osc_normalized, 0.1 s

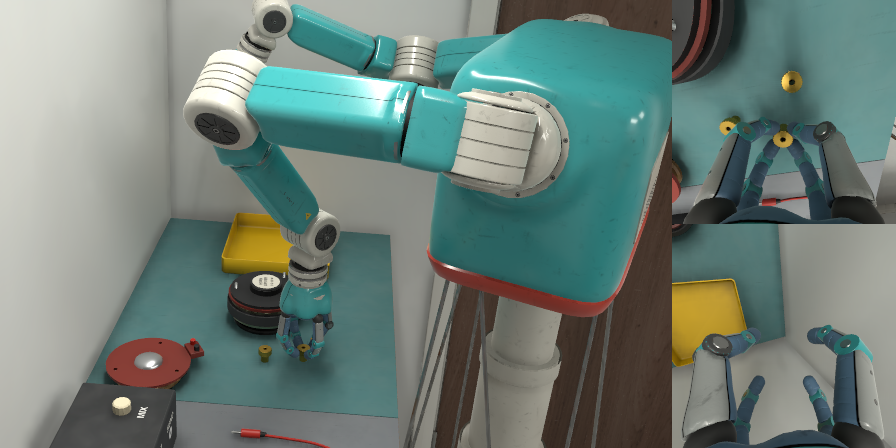R 645 -119 299, 40 11 -91, 83 -45 32, 70, tips 0 -42 124, 41 0 123, 0 42 123, -42 0 123. L 316 142 42, -1 -1 -100, -53 -85 1, 16, tips 0 14 123, 16 0 123, 0 -15 123, -14 0 123. Base. Camera -169 1128 801, 37 -82 -44, -90 -44 7

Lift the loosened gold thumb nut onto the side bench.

[0.000, 0.000, 0.000, 0.000, 0.000, 0.000, -0.11, 0.000, 0.000, 0.000, 0.000, 0.000, 0.000, 0.000, 0.000, 0.000, 0.000, 0.000, 0.000, 0.001, -0.001, -0.037, -0.002, 0.000, -0.035, 0.97, 0.000, 0.011, 0.008, 0.016, 0.000, 0.009, 0.000, -0.013, 0.006, -0.020, 0.000, 0.012, 0.000, 0.000, 0.000]
